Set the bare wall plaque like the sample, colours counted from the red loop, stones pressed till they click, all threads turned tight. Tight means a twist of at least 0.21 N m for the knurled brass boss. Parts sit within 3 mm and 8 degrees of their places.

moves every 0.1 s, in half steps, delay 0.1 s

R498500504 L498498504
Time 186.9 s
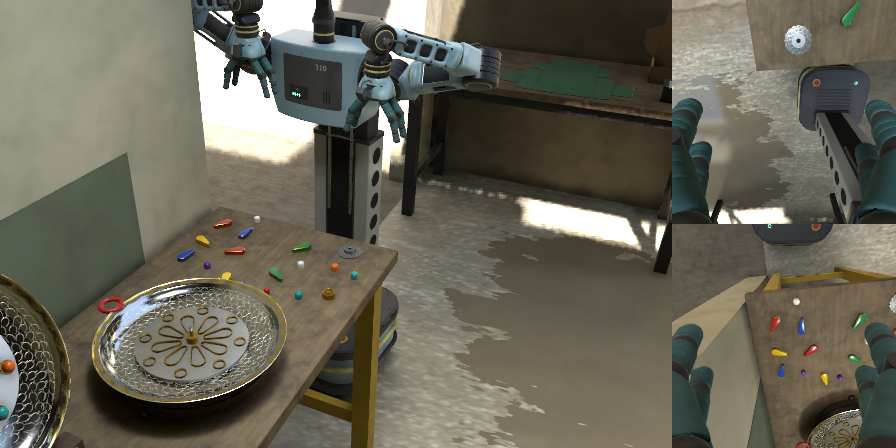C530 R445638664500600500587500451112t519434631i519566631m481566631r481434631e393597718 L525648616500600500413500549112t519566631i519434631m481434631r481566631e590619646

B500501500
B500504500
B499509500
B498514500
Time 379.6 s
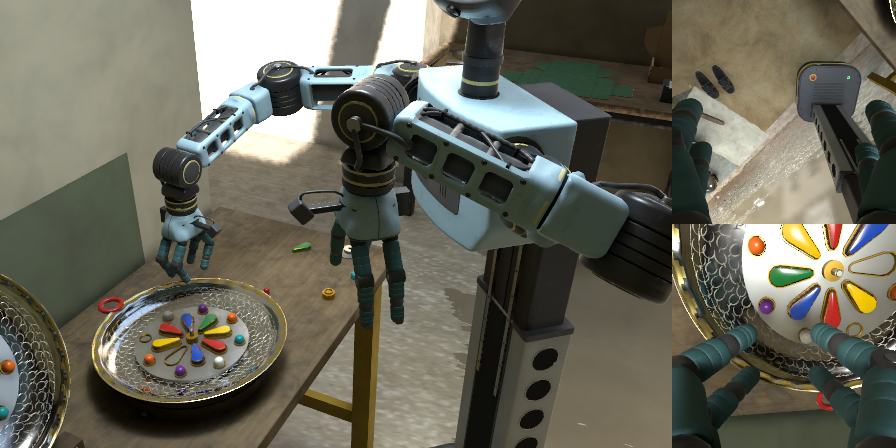C530 R431686523499600500448499414037t518474631i519527631m481527631r481473631e473611582 L512617414500600500472500596112t519566631i519434631m481434631r481566631e580587390

R635542586487532479500
R637542587487532479500
R635542586486532481500
R635544586484532481500
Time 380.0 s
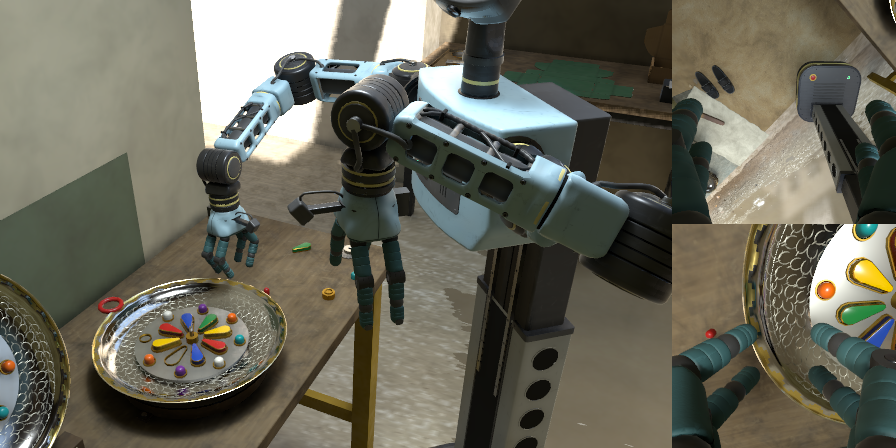C530 R452692536508599492435499424037t518473631i519527631m481527631r481473631e481612602 L512617414500600500472500596112t519566631i519434631m481434631r481566631e580587390

R635544588484534481500
R635546588483534482500
R635546588483534484500
R633546587483532484500
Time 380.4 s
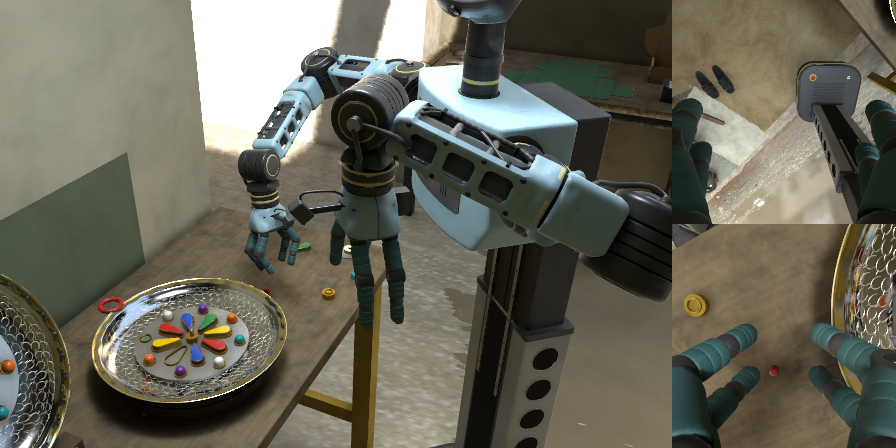C530 R472699549514597481422499437037t518473631i519527631m481527631r481473631e495615619 L512617414500600500472500596112t519566631i519434631m481434631r481566631e580587390

R633546587482532486500
R631546587481530488500
R632548585483528489500e626468546
R630548584484526491500e616466533
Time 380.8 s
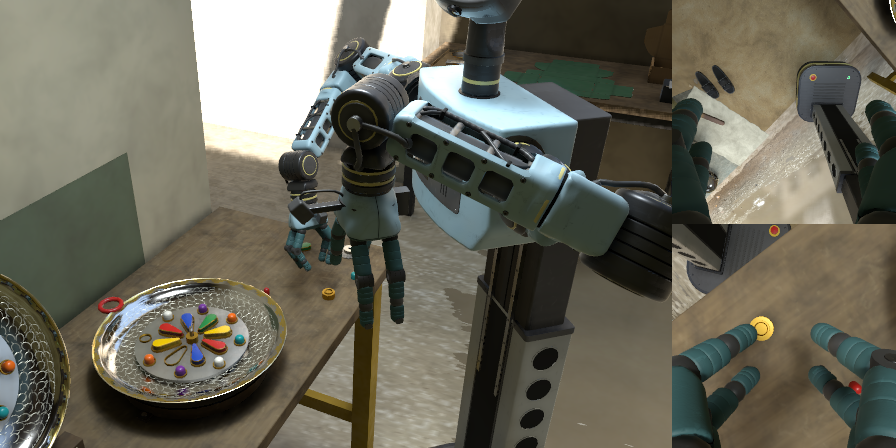C530 R493707563516594469413499451037t518473631i519527631m481527631r481473631e515613632 L512617414500600500472500596112t519566631i519434631m481434631r481566631e580587390

R623548579486524492500e597466523
R604542567490518494500e567468510
R580536553493512495500e535478504
R551526534
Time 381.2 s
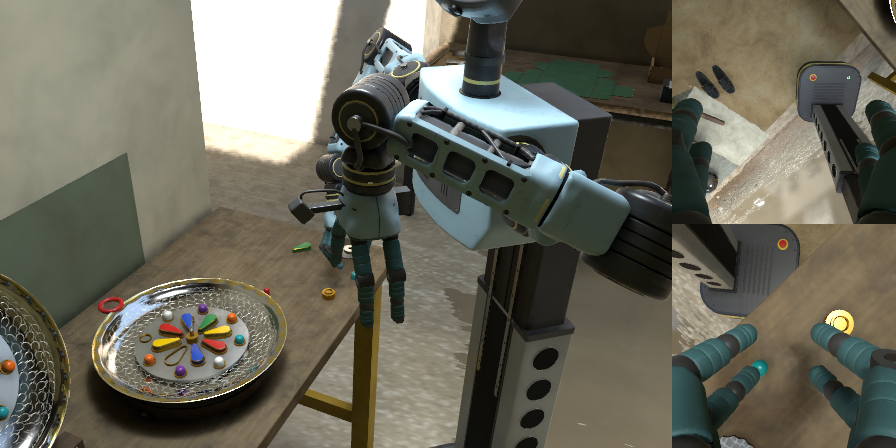C530 R511714575516590460407500463037t518473631i519527631m481527631r481473631e531607636 L512617414500600500472500596112t519566631i519434631m481434631r481566631e579587390

R525518519
R510510506500502500500
hold
hold
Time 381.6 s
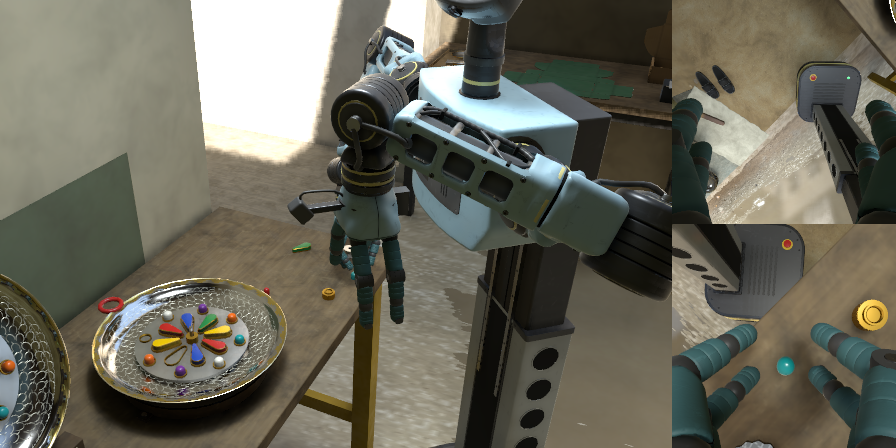C530 R515717578516590459407500464037t518473631i519527631m481527631r481473631e533606637 L512617414500600500472500596112t519566631i519434631m481434631r481566631e579587390

R502500501
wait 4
R501498498
hold
R501500498
hold
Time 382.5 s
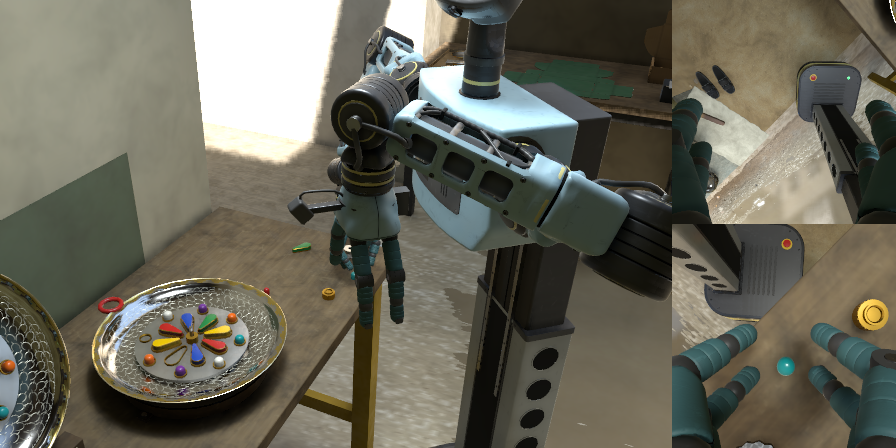C530 R515717577515590459406500465037t518473631i519527631m481527631r481473631e533606637 L512617414500600500472500596112t519566631i519434631m481434631r481566631e579587390

R503500499
hold
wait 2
R500522500t500504500i500495500m500495500r500504500
R500542500
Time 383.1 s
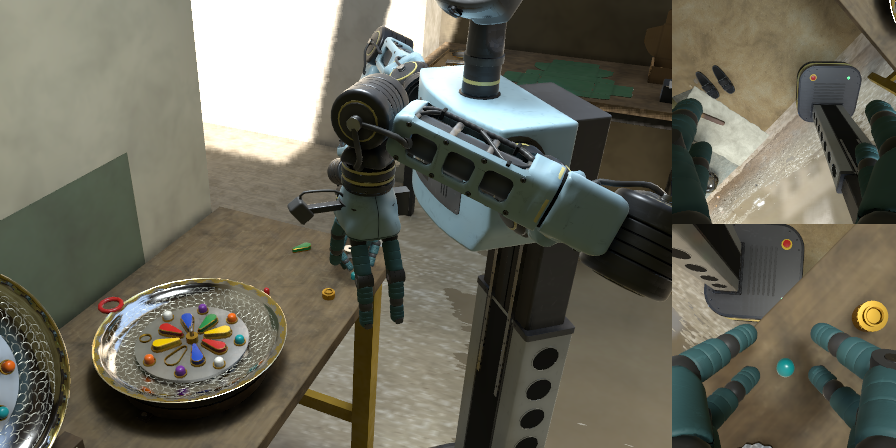C530 R515717577515590459406500465037t518473631i519527631m481527631r481473631e533606637 L512617414500600500472500596112t519566631i519434631m481434631r481566631e579587390

R500548500t500504500i500495500m500495500r500504500
R500540500t500504500i500495500m500495500r500504500
R502524501t500504500i500495500m500495500r500504500
R502512501t500504500i500495500m500495500r500504500
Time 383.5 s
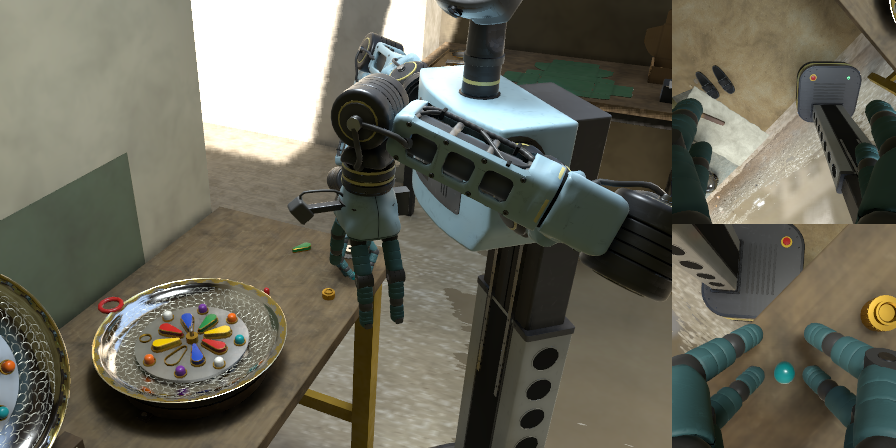C530 R515724577516590459406500465027t518478631i519522631m481522631r481477631e526610636 L511617414500600500472500596112t519566631i519434631m481434631r481566631e579587390

Rt500504500i500495500m500495500r500504500
Rt500504500i500495500m500495500r500504500
Rt500504500i500495500m500495500r500504500
Rt500504500i500495500m500495500r500504500
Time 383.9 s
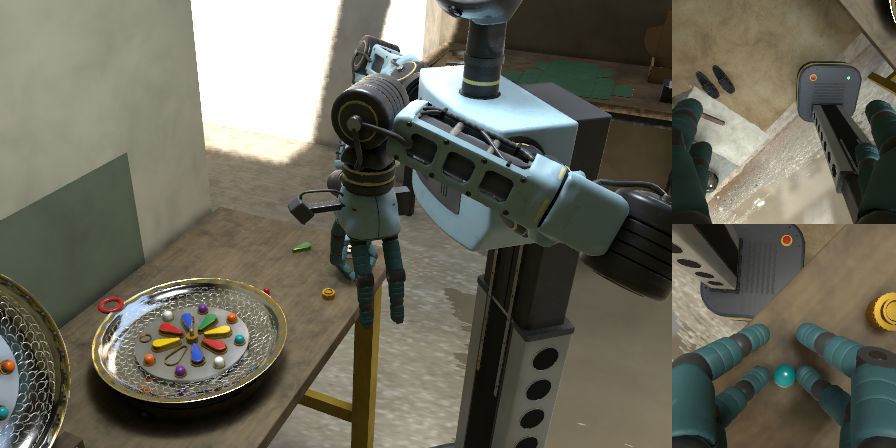C530 R515725577515590459406500465017t518483631i519516631m481516631r481481631e525611635 L512617414500600500472500596112t519566631i519434631m481434631r481566631e579587390

Rt500504500i500495500m500495500r500504500
Rt500504500i500495500m500501500r500499500
Rt500504500i500495500m500501499
Rt500504500i500495500m500501499
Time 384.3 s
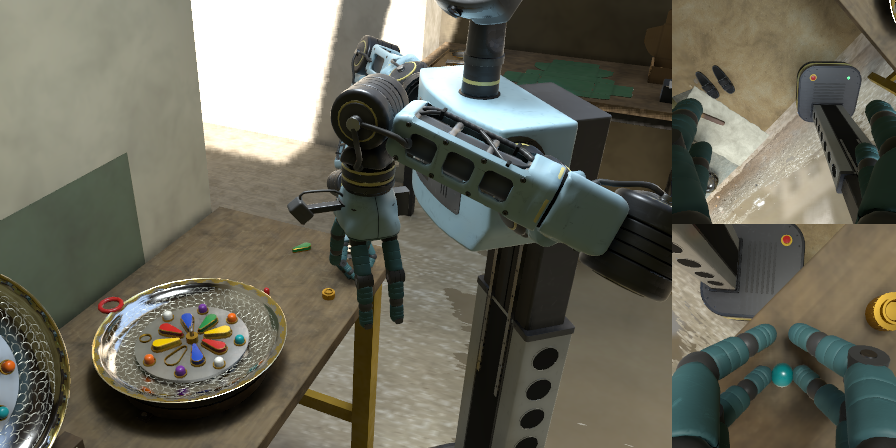C530 R515725577515590459406500465006t518488631i519510631m481514632r481483631e525611635 L512617414500600500472500596112t519566631i519434631m481434631r481566631e579587390

Rt500504500i500495500
Rt500504500
Rt500504500
Rt500502499i500496498m500496499r500504499
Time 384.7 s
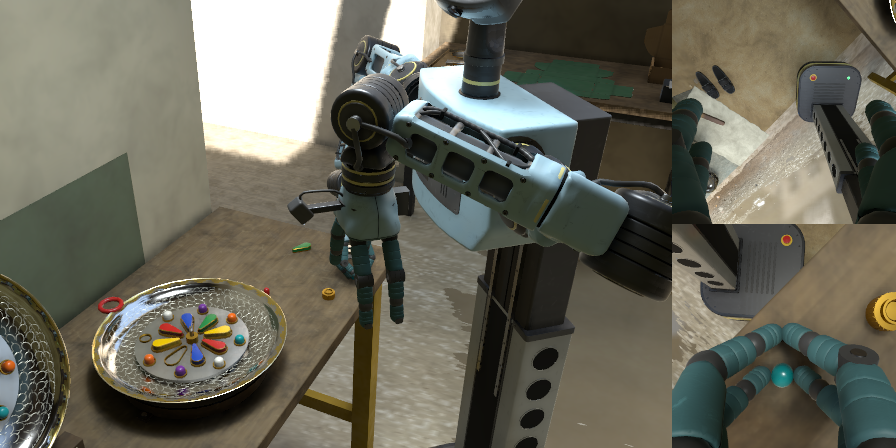C530 R515725577515590459406500465000t518492631i519506632m481515631r481482631e525611635 L512617414500600500472500596112t519566631i519434631m481434631r481566631e579587390

R502498501t500503500i500498499m500496500r500504500
R502486501t500503500r500504500
R497470497500502500500t500503499i500495498m500497499r500503499
R475444481500512500500t500503498i500493497m500496498r500504498
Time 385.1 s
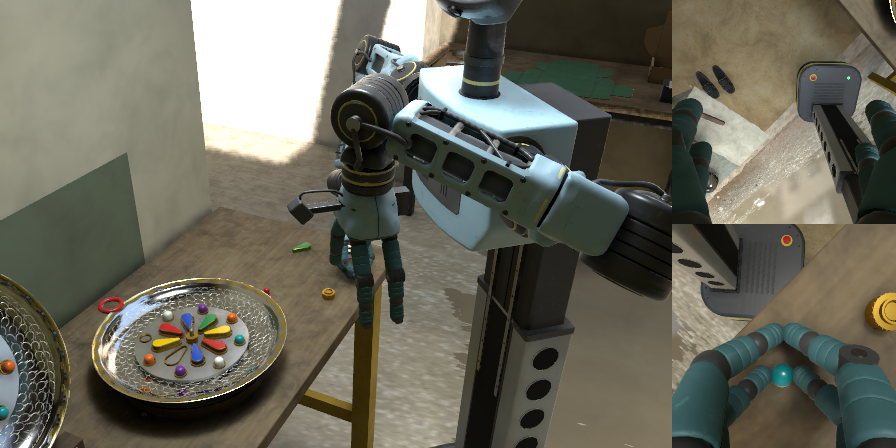C530 R515724577515590459406500465000t518493632i519507632m481514631r481483631e525610635 L511617414500600500472500596112t519566631i519434631m481434631r481566631e579587390

R447424461500524500500
R417416440500538500500
R391418423500550500500
R374426411500558500500
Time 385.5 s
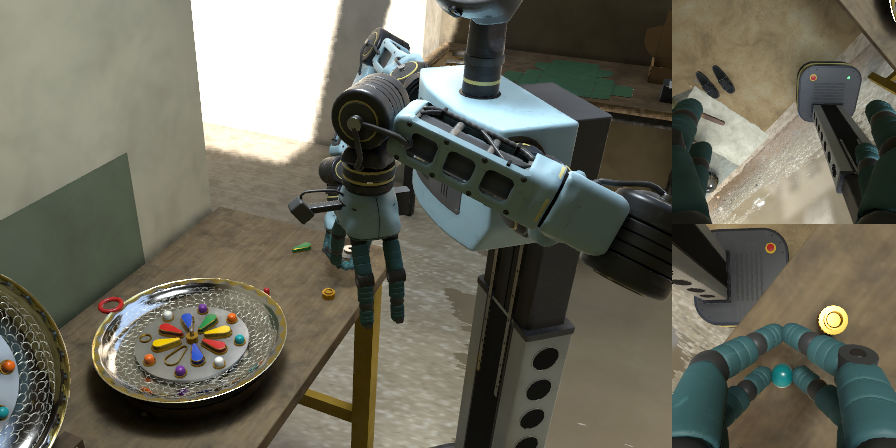C530 R506713571510590458403500478000t518493631i519506631m481514631r481483631e530607636 L512617414500600500472500596112t519566631i519434631m481434631r481566631e579587390

R367436404500564500500
R361444401499570502500i500495498
R359450401499572502500
R357456400498576504500t500502499
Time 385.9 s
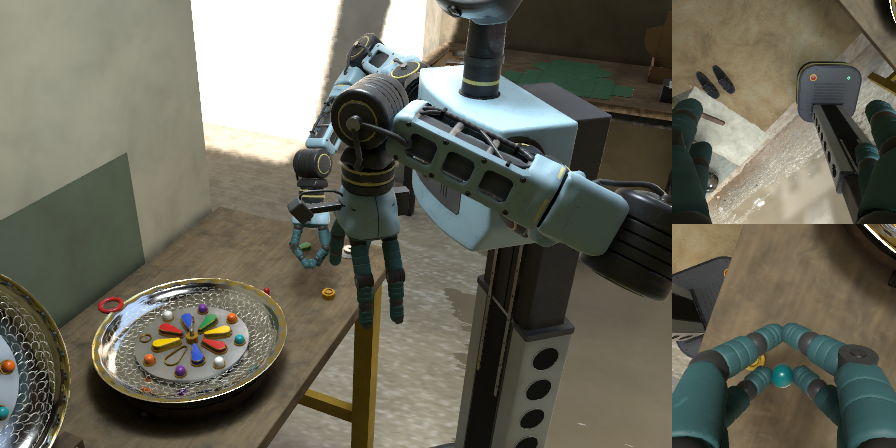C530 R485704556496590457401501512000t518493631i519506631m481514631r481483631e522610634 L511617414500600500472500596112t519566631i519434631m481434631r481566631e579587390

R356460399498578504500
R354466398497578503500e381530427
R352470398497578503500
R354476398498578504500
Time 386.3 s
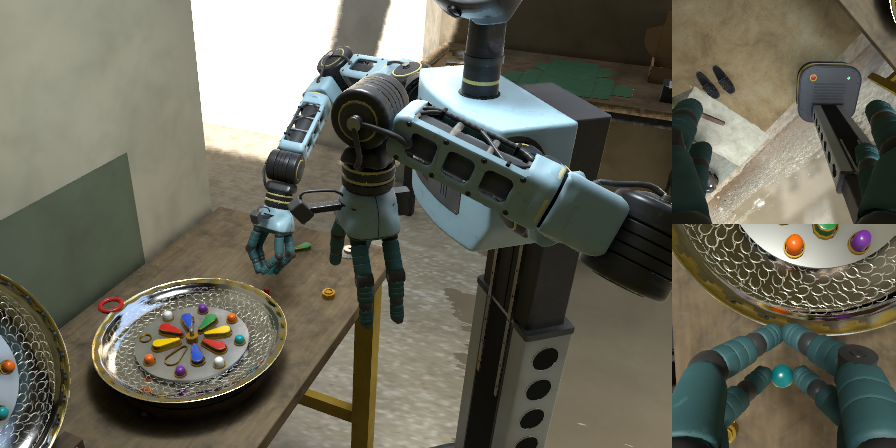C530 R462698541479590463413501550000t518493631i519506631m481514631r481483631e505616626 L512617414500600500472500596112t519566631i519434631m481434631r481566631e580587390

R354482398499578502500
R356488399499578502500e399530367
R356494399498576504500e409526354
R357502400500572504500i500496498
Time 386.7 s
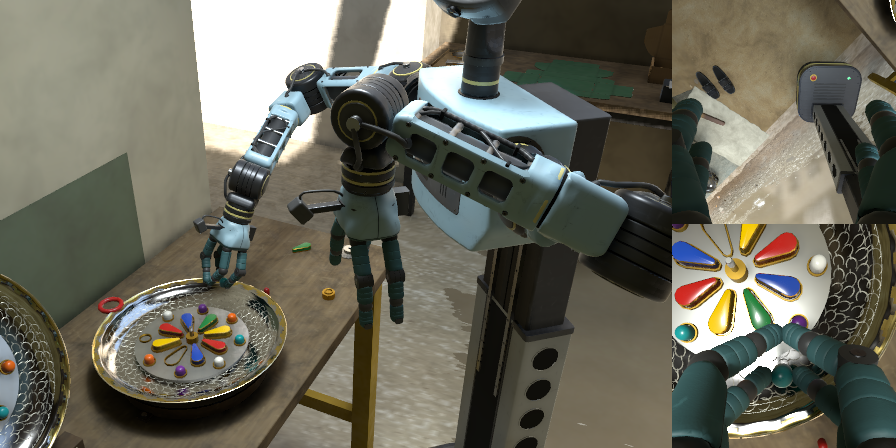C530 R438696526466590474441501581000t518493631i519505631m481514631r481483631e487621609 L512617414500600500472500596112t519566631i519434631m481434631r481566631e580587390

R359512401500568504500
R367528404501562503500
R379542411499556502500
R407550431499542502500
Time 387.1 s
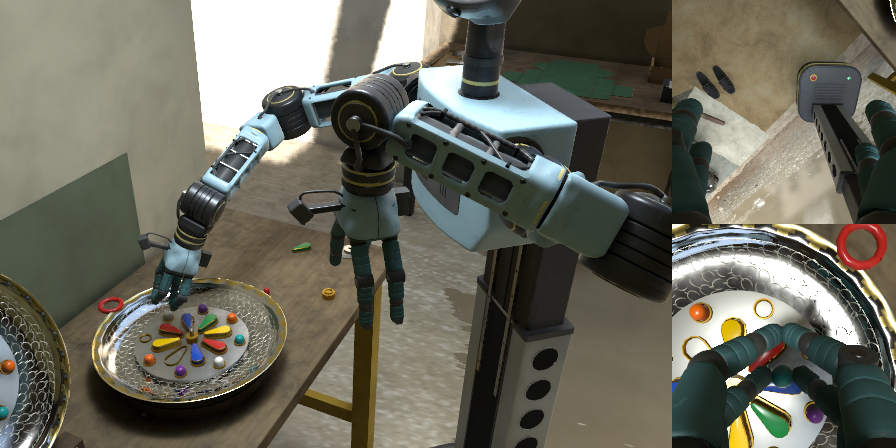C530 R415698510459590489474500596000t518493631i519506631m481514631r481483631e476626584 L512617414500600500472500596112t519566631i519434631m481434631r481566631e580587390

R437552452499528502500t500502499
R467540475500516504500
R486528492
Ri500496498
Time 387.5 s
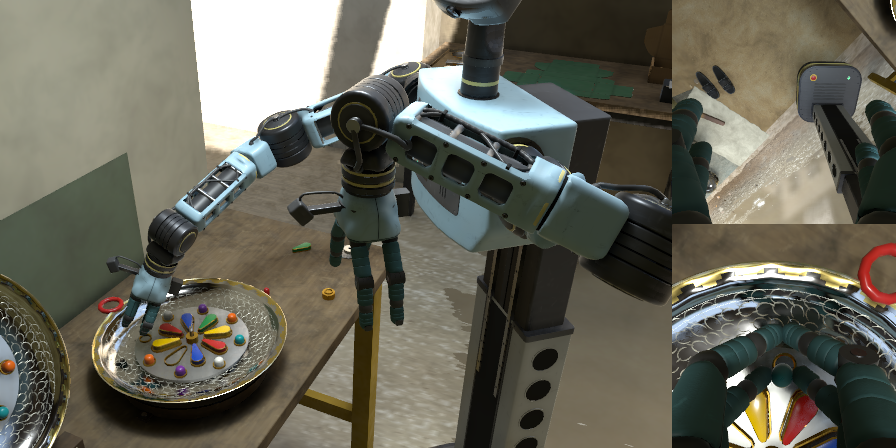C530 R404705502457590495490500599000t518493631i519506631m481514631r481483631e476631561 L512617414500600500472500596112t519566631i519434631m481434631r481566631e580587390

hold
R501502503500500500500
Rt500502499
hold
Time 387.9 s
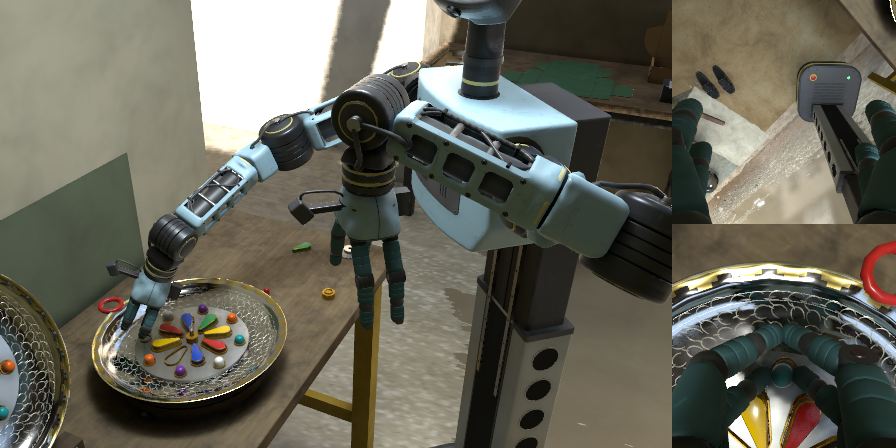C530 R404707502456590496490500600000t518493631i519505631m481514631r481483631e477632559 L512617414500600500472500596112t519566631i519434631m481434631r481566631e580587390

hold
hold
hold
Ri500497498
R502498505
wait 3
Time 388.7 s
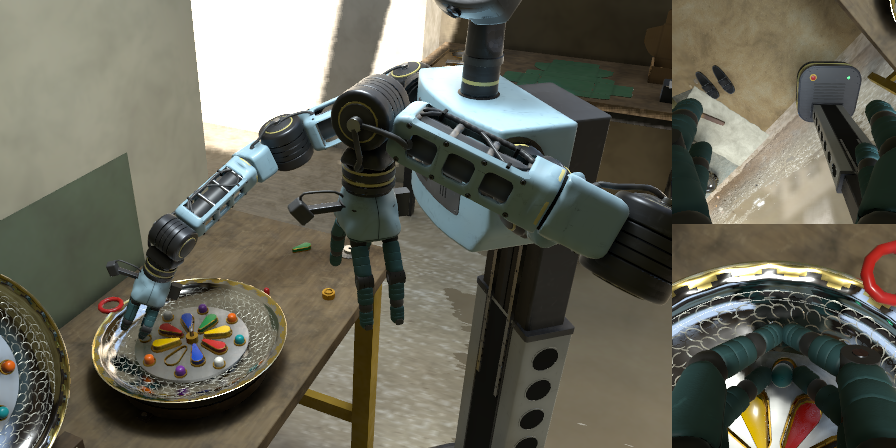C530 R404707502456590496490500600000t518493631i519506631m481514631r481483631e477632559 L512617414500600500472500596112t519566631i519434631m481434631r481566631e580587390

R502502505t500501499
R504508506
R504512506
R502514505
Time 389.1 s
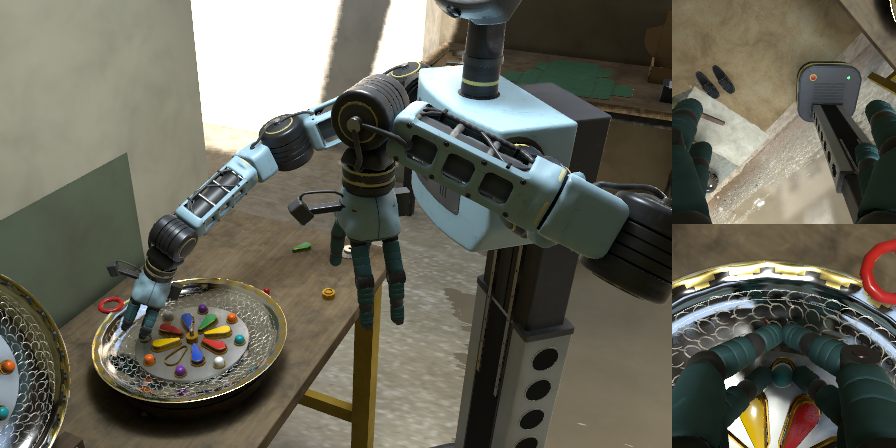C530 R404707503456590496490500600000t518492630i519506630m481514631r481483631e477632559 L512617414500600500472500596112t519566631i519434631m481434631r481566631e580587390

R503514503
R503510503
hold
hold
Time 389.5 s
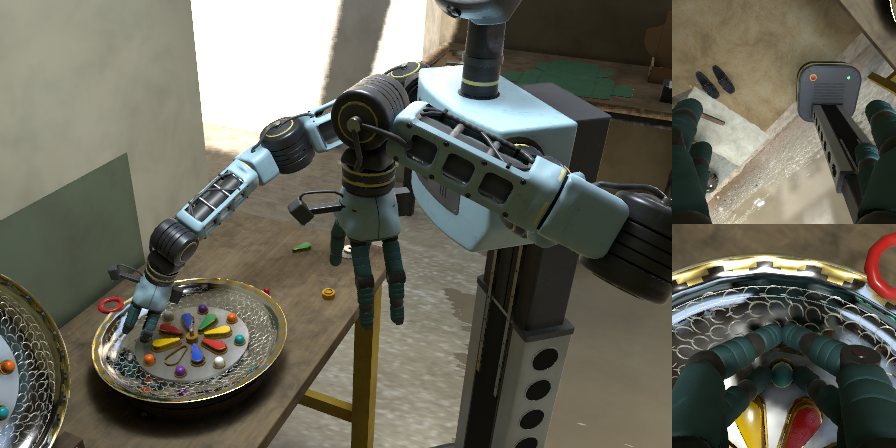C530 R404710503456590496490500600000t518492630i519506630m481514631r481483631e478633558 L512617414500600500472500596112t519566631i519434631m481434631r481566631e580587390

R503500503i500496499
hold
Rt500502500
Rt500502499m500497499
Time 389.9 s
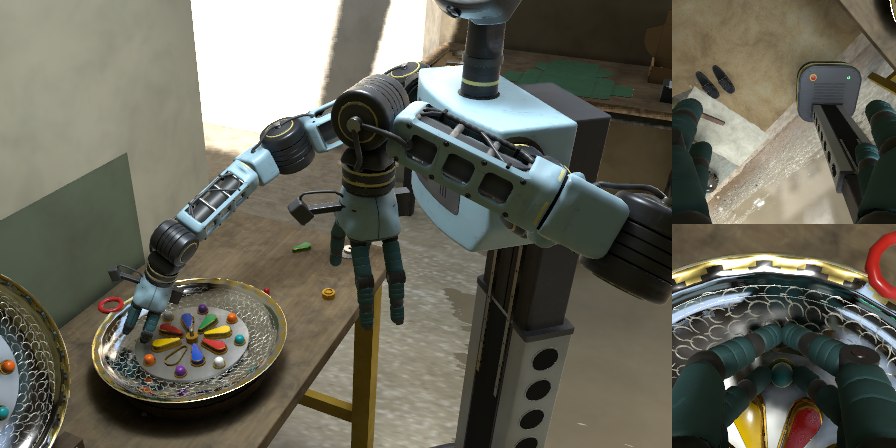C530 R404710503456590496490500600000t518492630i519505631m481513631r481483631e478634558 L512617414500600500472500596112t519566631i519434631m481434631r481566631e580587390

hold
Rt500499499i500501499m500499499r500502499
Rt500492501i500510500m500503500r500499500
Rt500487501i500516501m500506501r500497501
Rt500488501i500515501m500507501
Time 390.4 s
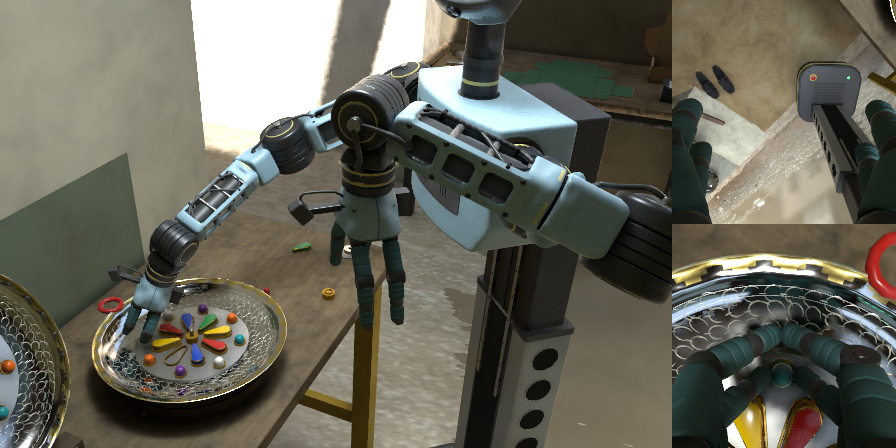C530 R404710503456590496490500600001t518490630i519507630m481514630r481482631e478634558 L512617414500600500472500596112t519566631i519434631m481434631r481566631e580587390

hold
Ri500504500m500503500
Rm500501500r500499500
Rt500501500
